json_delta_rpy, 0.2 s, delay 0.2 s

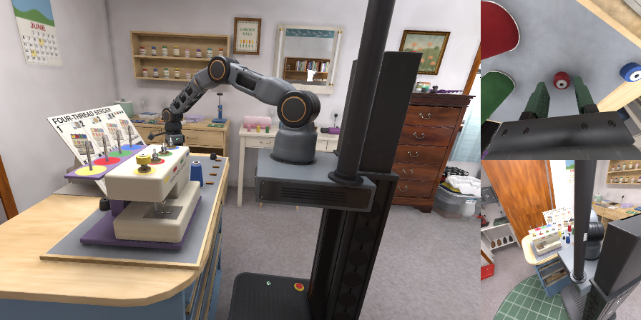R 577 -272 50, -1 1 -100, 65 -76 -1, 44. Base. Camera 179 744 406, 8 -94 -33, -99 -10 5

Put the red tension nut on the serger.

{"arm": {"position": {"x": -1.0, "y": -0.3, "z": -0.1}}}
